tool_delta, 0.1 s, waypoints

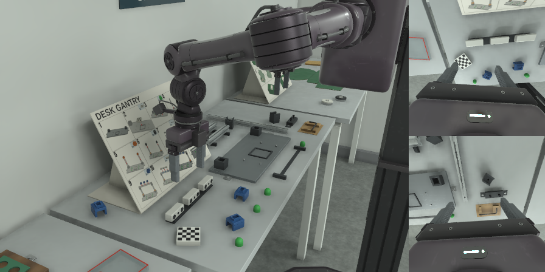R 327 449 1592, 0 100 -1, 46 0 89, 110. L -32 465 888, 0 100 -1, 61 0 79, 87. Base. Camera 1399, 1 39 92, 100 -2 0

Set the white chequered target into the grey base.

R499499499500500500500 L478475536500501542495 B500500500
